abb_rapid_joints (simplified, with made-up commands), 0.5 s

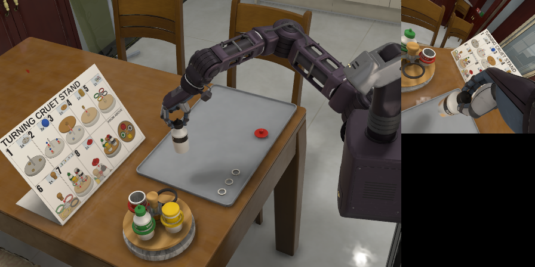R joints 114 45 -101 97 84 -65 42, 567 -143 1017, -1 0 -100, 97 24 -1, 21, tips 12 21 104, 20 54 106, 5 55 105, -9 36 47, -18 35 43. Torso joints 569. Base. Camera 196 894 1901, 22 -73 -65, -97 -21 -9
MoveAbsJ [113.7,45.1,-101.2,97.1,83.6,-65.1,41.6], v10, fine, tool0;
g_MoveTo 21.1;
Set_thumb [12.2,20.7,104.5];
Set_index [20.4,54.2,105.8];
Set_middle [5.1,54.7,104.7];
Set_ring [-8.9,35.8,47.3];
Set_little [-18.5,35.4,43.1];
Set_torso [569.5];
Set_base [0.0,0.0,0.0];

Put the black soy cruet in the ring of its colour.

MoveAbsJ [111.7,27.8,-98.5,88.8,86.2,-62.6,40.0], v300, fine, tool0;
g_MoveTo 6.3;
Set_thumb [13.6,34.5,101.3];
Set_index [18.6,45.2,102.8];
Set_middle [5.0,49.6,102.7];
Set_ring [-9.1,36.0,47.2];
Set_little [-18.1,35.5,43.1];
Set_base [-0.1,0.1,0.0];
